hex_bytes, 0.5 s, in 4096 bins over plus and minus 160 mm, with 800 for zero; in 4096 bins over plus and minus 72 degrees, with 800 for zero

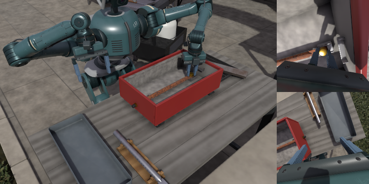R -184 538 791, 15 95 -27, -88 1 -47, 110. L 270 718 1055, -1 100 0, 99 1 12, 24. Base. Camera 799, -1 62 78, 100 2 0

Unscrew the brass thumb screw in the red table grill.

8008008008008008000007FE8007FE8027F8181FFF800800800
